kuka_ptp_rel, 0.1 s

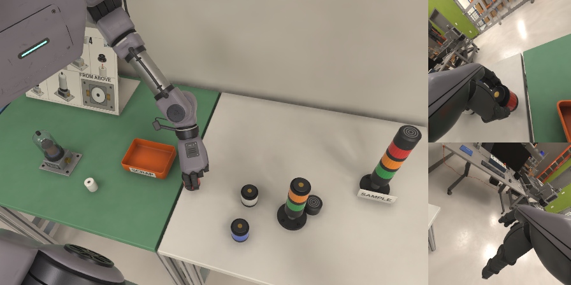R joints 45 -22 28 147 41 -150, 638 78 237, 0 0 -100, 100 0 0, 96, tips 15 -12 123, 26 105 124, 5 106 125, -16 106 122, -40 102 103. L joints -51 13 100 63 -27 -80, 45 257 71, 0 0 -100, -77 64 1, 40, tips 15 -19 124, 23 -75 125, 5 -73 125, -11 -40 59, -27 -37 54. Torso joints 742. Base. Camera 459 -37 902, -43 42 -80, 76 65 -7

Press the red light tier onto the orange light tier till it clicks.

R: PTP_REL {A1 0.18, A2 0.00, A3 -0.29, A4 -0.05, A5 -0.10, A6 0.14}
L: PTP_REL {A1 -0.23, A2 1.45, A3 3.18, A4 -3.64, A5 -1.25, A6 5.69}
L: GRIP(25.6)
L: SET_thumb({thumb_x -0.1, thumb_y 0.9, thumb_z 1.1})
L: SET_index({index_x 0.0, index_y -0.7, index_z 1.0})
L: SET_little({little_x 0.0, little_y -0.5, little_z -1.1})
